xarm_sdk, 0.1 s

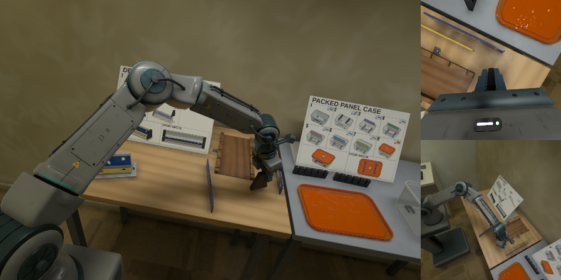R 526 -504 924, 18 -30 -94, -86 -50 0, 15. Camera -140 -299 1496, 82 2 -57, 12 -98 14
arm.set_servo_cartesian([526.1, -504.1, 924.0, -179.9, -20.2, -59.9])
arm.set_gripper_position(117)

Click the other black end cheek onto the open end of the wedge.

arm.set_servo_cartesian([522.9, -458.9, 941.7, -180.1, -20.2, -70.3])
arm.set_gripper_position(0)
